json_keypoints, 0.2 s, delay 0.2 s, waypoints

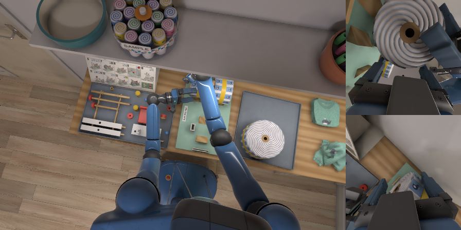R 711 113 192, 36 20 -91, 79 -59 18, 94. L 599 85 166, 34 -94 -10, 19 -4 98, 94. Base. Camera 209 128 1312, 22 4 -98, 18 -98 0
{"right": {"points": [667.8, 89.4, 301.3, 666.3, 147.0, 181.6, 755.9, 79.6, 202.3]}, "left": {"points": [558.6, 197.3, 177.8, 609.6, 82.7, 221.5, 588.0, 87.2, 109.7]}, "base": [0.0, 0.0, 0.000]}

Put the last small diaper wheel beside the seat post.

{"right": {"points": [662.0, 91.8, 288.0, 657.5, 149.1, 168.3, 746.0, 79.5, 185.9]}, "left": {"points": [563.5, 197.1, 169.7, 617.8, 84.2, 213.7, 596.2, 87.7, 101.8]}, "base": [0.0, 0.1, 0.001]}
